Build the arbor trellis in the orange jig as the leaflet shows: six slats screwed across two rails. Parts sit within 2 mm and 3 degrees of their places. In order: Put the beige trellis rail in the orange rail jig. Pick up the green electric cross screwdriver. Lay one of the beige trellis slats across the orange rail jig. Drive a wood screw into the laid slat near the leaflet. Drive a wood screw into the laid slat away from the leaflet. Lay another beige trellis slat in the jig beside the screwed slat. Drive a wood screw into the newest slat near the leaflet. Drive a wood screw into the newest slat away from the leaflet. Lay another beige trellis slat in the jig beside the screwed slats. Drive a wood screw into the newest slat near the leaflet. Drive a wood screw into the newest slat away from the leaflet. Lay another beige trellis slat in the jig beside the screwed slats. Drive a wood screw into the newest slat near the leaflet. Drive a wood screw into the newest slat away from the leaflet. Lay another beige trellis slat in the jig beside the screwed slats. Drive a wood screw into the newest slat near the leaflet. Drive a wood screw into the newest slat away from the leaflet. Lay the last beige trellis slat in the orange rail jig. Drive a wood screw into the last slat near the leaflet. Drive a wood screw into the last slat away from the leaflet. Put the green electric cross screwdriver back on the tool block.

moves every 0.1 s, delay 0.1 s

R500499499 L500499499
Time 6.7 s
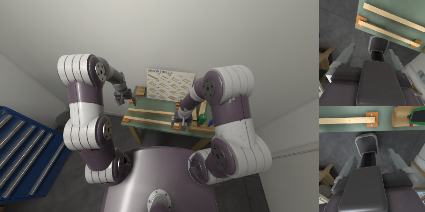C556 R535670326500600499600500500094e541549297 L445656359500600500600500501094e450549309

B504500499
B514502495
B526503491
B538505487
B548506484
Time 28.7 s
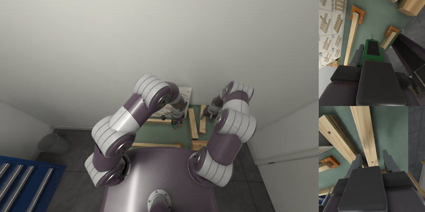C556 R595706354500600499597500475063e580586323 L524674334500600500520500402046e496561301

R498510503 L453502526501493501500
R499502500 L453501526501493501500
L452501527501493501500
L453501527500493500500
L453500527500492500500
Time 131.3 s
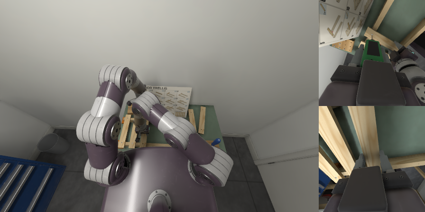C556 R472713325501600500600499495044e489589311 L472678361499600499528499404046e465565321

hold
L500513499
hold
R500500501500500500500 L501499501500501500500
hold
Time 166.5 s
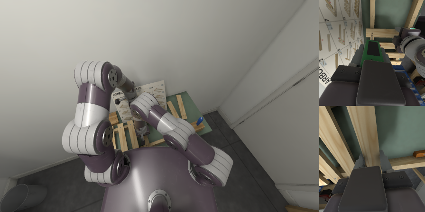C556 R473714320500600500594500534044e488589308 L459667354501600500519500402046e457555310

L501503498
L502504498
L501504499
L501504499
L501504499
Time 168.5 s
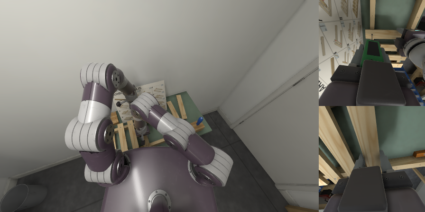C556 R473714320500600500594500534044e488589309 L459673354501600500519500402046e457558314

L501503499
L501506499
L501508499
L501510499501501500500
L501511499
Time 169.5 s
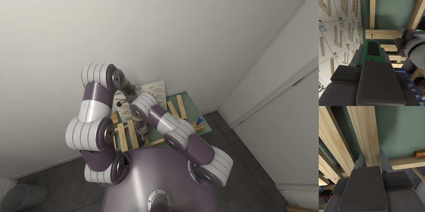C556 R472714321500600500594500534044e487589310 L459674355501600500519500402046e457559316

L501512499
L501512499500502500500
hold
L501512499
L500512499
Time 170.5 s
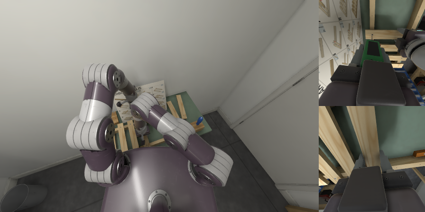C556 R472714321500600500594500534044e487589309 L459675355500600499518499402046e457560316

hold
hold
hold
L500512499
L500513499
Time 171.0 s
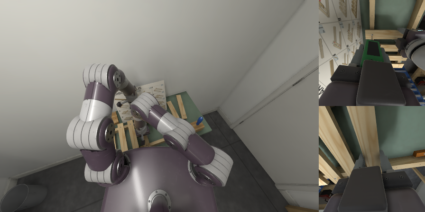C556 R473714321500600500594500534044e488589309 L459675355500600499517499402046e457560316

hold
hold
L501512499
L501513499
hold
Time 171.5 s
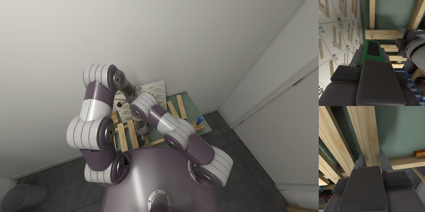C556 R473714321500600500594500534044e487589309 L459676355500600499518499402046e457560317

hold
hold
L500513499
hold
L501512499501502500500
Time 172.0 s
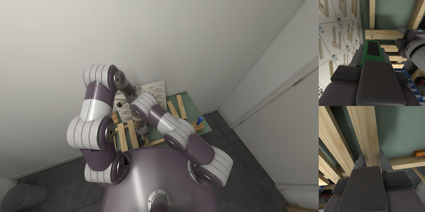C556 R473714321501600500594500534044e488589310 L459676355500600499518499402046e457561317

L501512499
L501513499
hold
hold
hold
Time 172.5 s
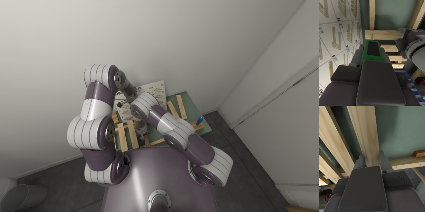C556 R472714321500600500594500534044e488589310 L459677355500600499517499402046e458561317

L500512499
L500513499
hold
hold
hold
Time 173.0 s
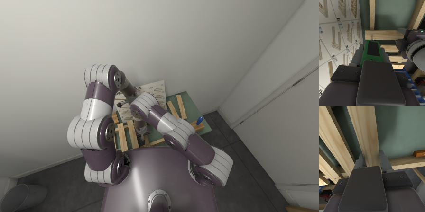C556 R472714321500600500594500534044e488589310 L459677355500600499518499402046e457561317

L501513499
hold
hold
hold
L500513499
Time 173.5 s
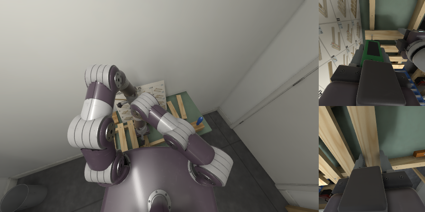C556 R472714321500600500594500534044e488589309 L459678355500600499518499402046e458561317

L500513499501503499500
hold
hold
R501500500 L501499501500500500500
hold
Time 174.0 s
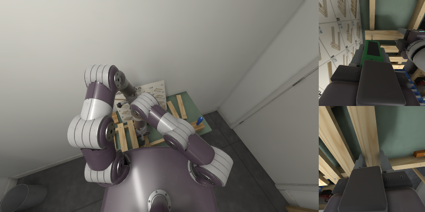C556 R472714321500600501594500534044e488589309 L459678355501600499518499402046e457562317

R501499500
L501499499
hold
R501500500500500500518 L501499499
L500491500
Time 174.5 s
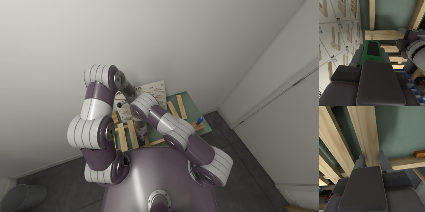C556 R473714320500600501594500534044e488589309 L459678354501600499518498402046e457561317

L498481500
L487481499
L473488497
L459496498
R500499500 L450501500
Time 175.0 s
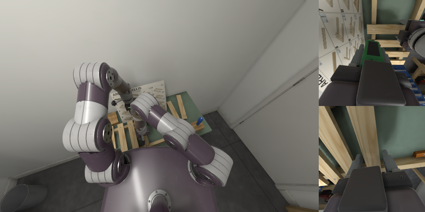C556 R473714320500600500594500534062e487589308 L450671354502600499517499402046e453557313

R501492500 L446503502
R502482501 L446502503
R510481507500501500500 L447500505501500501500
R521486515500502500500 L447499507
R531494524500503500500 L448499510
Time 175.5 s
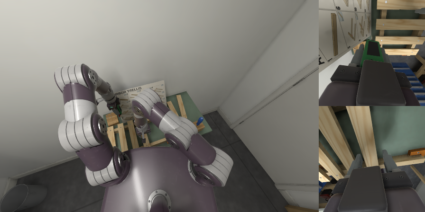C556 R476708323500600500594500533062e491584309 L422673356502600499517499402046e438561314

R537501531500504500500 L449499514
R540506533500504500500 L452500518
R540507533500504500500 L458502520
R541507532500504500500 L471507517
R542506532501504499500 L484511511
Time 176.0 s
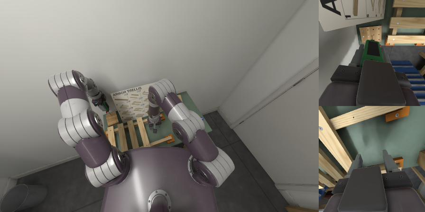C556 R495709339499600499596501527062e505584322 L396674364502600499517499402046e424570317

R541504532501504499500 L494508505
R542502532501504500500 L499502501
R542501533501504500500
R541500533501504499500
R541499533500504499500
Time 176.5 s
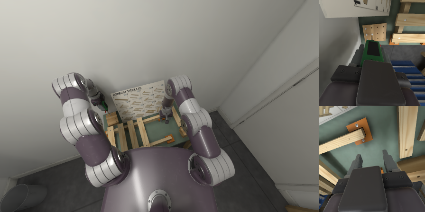C556 R516711357499600500598501520062e522587333 L393678366501600500517499402046e421575320

R541499532500504499500
R542500533501504499500
R542500533501503499500
R541500533501502500500
R541501533
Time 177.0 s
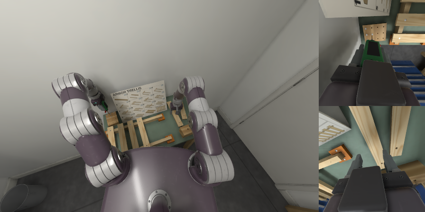C556 R537711375500600499599500514062e539593339 L393678366501600500517499402046e420575320

R538503530
R534505527
R526508521
R518510513
R509507506501500499500
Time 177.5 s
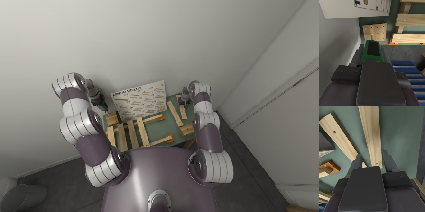C556 R553715389499600499599501513062e552605341 L393678366501600500517499402046e420575319

hold
hold
hold
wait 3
L500497499
hold
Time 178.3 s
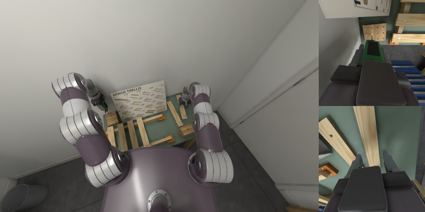C556 R555716390500600500599500513062e553608341 L393678366501600499517499402046e420575319

hold
hold
R501507499500501500500 L502503497
R501515500 L502507497
R501518500500501500500 L502507498
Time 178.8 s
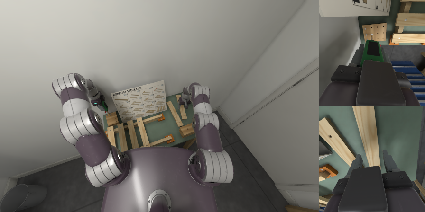C556 R555718390500600500599500512062e553609341 L393679365501600499517499402046e420576320

R501516499 L501504499
R501512498 L501503499
R501509499501500500460 L501503498
R501505499500500500460 L501504498
R501501499500500500460 L501505498
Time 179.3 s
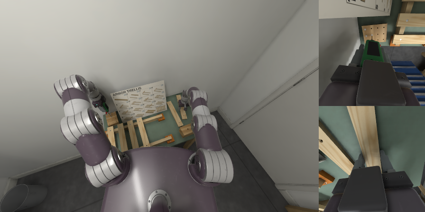C556 R555726390500600500599500512044e553618341 L393682365501600500517500402046e420578320

R501500499500500500490
R500500499500500500490
R500500499500500500490
R500499499 L501502498
R500493499 L501493498
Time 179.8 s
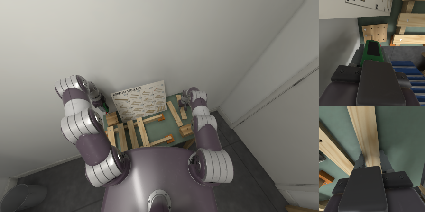C556 R555726391500600500599500512044e552619341 L393683366501600500518500402046e419579321

R500487499 L501483498
R500483499 L500473499
R501485498 L502469497
R501490498 L507470495
L514474491
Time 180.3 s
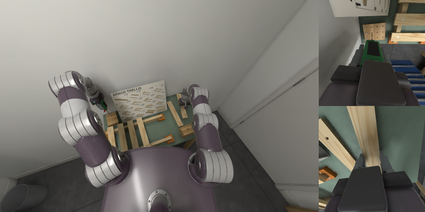C556 R555720390500600500599500512044e553613341 L394672365501600500517500402046e421572318

L526481484
L537487476
L542491470
L544493468
L543495467
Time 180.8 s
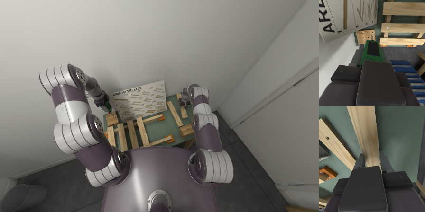C556 R555720390500600499599500512044e553612341 L410665354501600500517500402046e430559310

R500499499501500500500 L542496468
L542497467
L542497467500499499500
L542496466
L542496466
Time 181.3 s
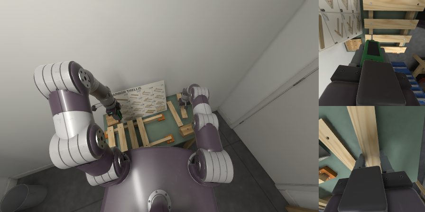C556 R555720390500600500599500512044e552612341 L433664338501600501518501402046e442549300

L541496466
L541496465
L541497466
L541497466
Re500500500 L541498466e518492487
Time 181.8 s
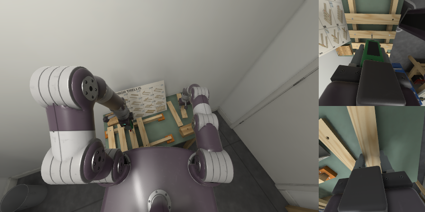C556 R554720391500600500599500512044e552612342 L455662321500600501518501402046e454543289

L540499466e518493490
L537502469
L533504472
L524507479500500499500
L515509487
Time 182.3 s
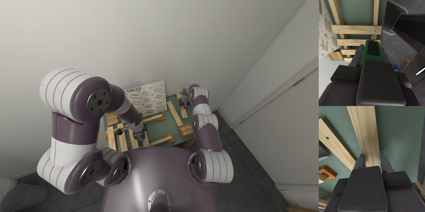C556 R554720391500600500599500512044e552612342 L474664306500600501518501402046e464541283

L507506494
hold
hold
L500499498
hold
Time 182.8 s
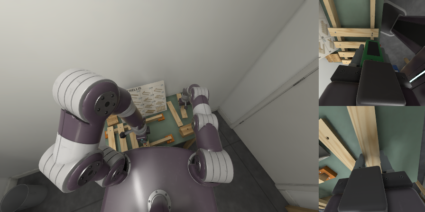C556 R554720391500600500599500512044e552612341 L477667304501600501518501402046e467543284

hold
hold
R499498499 L499499499
hold
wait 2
L500500499
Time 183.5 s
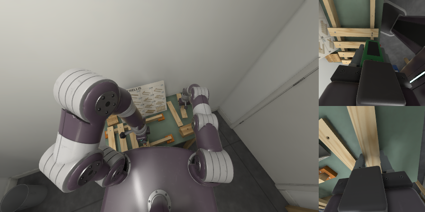C556 R554720391500600500599500512044e552612342 L477667304501600501518501402046e467543284

L500502499
L500504498
L500504498
L500504499
L499504499
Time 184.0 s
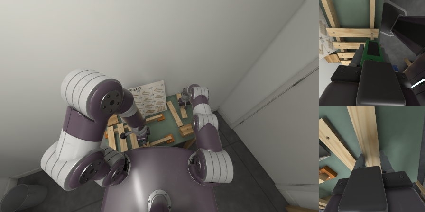C556 R554720391500600500599500512044e552612342 L477669304501600501518501402046e468544286

L499504499
L500504499
L500504499
hold
hold
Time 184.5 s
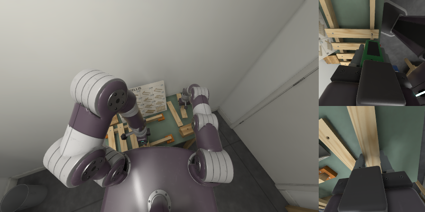C556 R554720391500600500599500512044e552612342 L477672304501600501518501402046e470546289

hold
L500499498
L500501499
L499503499
L499503499
L500503499
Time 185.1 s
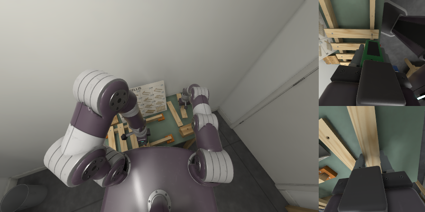C556 R554720391500600500599500512044e552612342 L477673304501600501518501402046e470547290

hold
L499502498
hold
hold
hold
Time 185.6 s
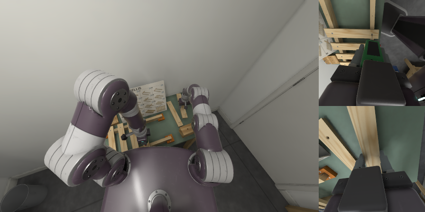C556 R554720391500600500599500512044e552612342 L477673304501600501519501402046e470548290

hold
L500504499
L500506499500501500500
L500508499
hold
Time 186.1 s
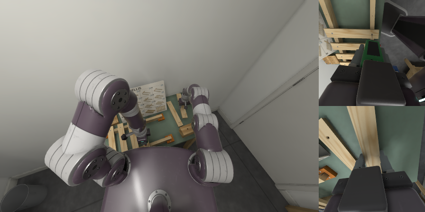C556 R554720391500600500599500512044e552612342 L477674304501600501518501402046e470548291

L500509499
L500508499500501500500
L500508499
hold
hold
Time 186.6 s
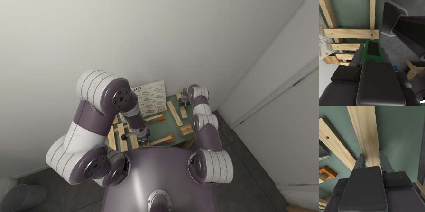C556 R554720391500600500599500512044e552613342 L477674305501600502518501402046e471548292

L500508499
hold
L500508499500502500500
hold
hold
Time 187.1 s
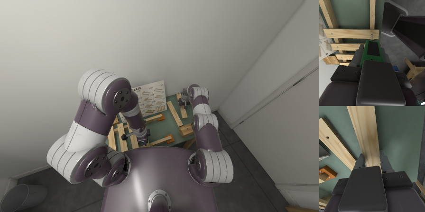C556 R554720391500600500599500512044e552613342 L477675305501600502518501402046e471548292

hold
L500508499
hold
L500508499
hold
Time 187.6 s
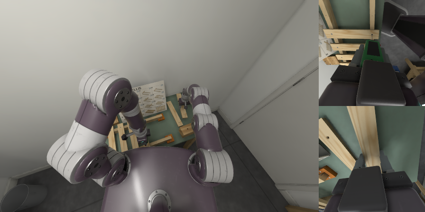C556 R554720391500600500599500512044e552613342 L477675304501600502517501402046e471549293

hold
L500508499500502500500
hold
hold
L500508499
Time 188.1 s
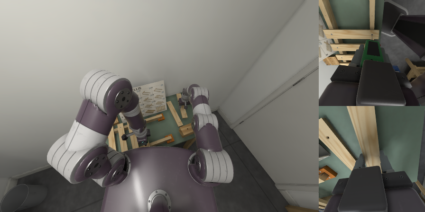C556 R554720391500600500599500512044e552613342 L477675304501600502517501401046e471549293

hold
hold
L500508500
hold
hold
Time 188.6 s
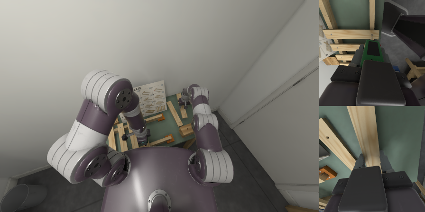C556 R554720391500600500599500512044e552612342 L477676304501600501517501401046e471550293

L500508499
L500508499
L500508499
L500508500500502500500
hold
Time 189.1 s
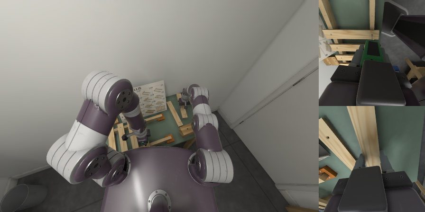C556 R554720391500600500599500512044e552612342 L477676304501600501517501401046e471550293

L500508499
L500508499
L500508499
hold
L500508499
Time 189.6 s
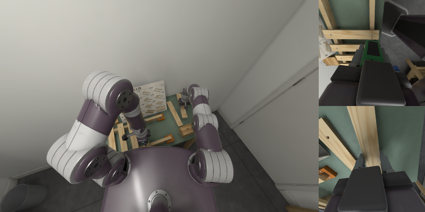C556 R554720391500600500599500512044e552612342 L477677305501600501517501401046e471551293

L500508500
hold
L500508499
L500508499
hold
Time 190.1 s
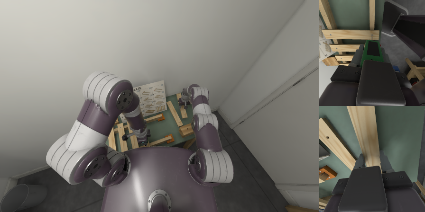C556 R554720391500600500599500512044e552612342 L477677304501600501517501401046e471551293

L500508500
hold
L500508499
L500508499
hold
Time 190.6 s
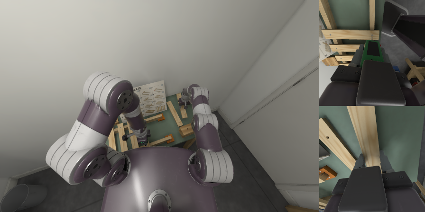C556 R554720391500600500599500512044e552612342 L477678304501600501517501401046e471551293

L500508500500503500500
hold
L500508500
L501508499
L499499499500500500500
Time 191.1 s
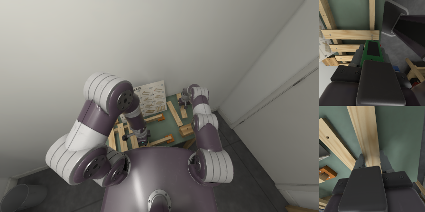C556 R554720391500600500599500512044e552612342 L477678305501600501517501401046e471552293

hold
hold
hold
L500501499
hold
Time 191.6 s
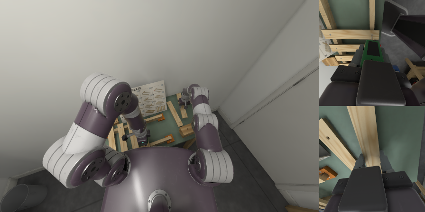C556 R554719391500600500599500512044e552612342 L477677304501600501517501401046e471551291

hold
hold
hold
L500502499
L500503499
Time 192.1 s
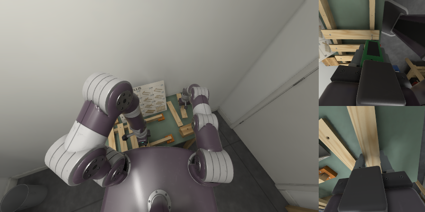C556 R554720391500600500599500512044e552612342 L477678304501600500517500401046e471551292

L500506499
L500508499
L500509500
L500509500500502500500
hold
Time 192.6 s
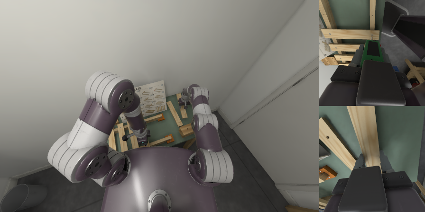C556 R554720391500600500599500512044e552613342 L477678305501600501519501402046e472552295

L499499500500500500500
hold
hold
hold
hold
